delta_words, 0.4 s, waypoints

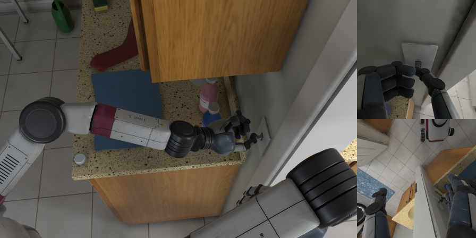R 170 606 119, 0 100 0, -78 0 63, 126, tips 0 -75 145, 23 74 147, 0 74 147, -23 74 147. L 201 831 417, 87 42 25, 23 8 -97, 0, tips 0 0 145, 23 -11 108, 0 -11 108, -23 -11 108. Camera 2013, -1 87 50, 100 1 0

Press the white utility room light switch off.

R right 0 tipaway 0 L left 68 up 21 near 12 tipaway 0t500501499i500500500m500500501r500500500
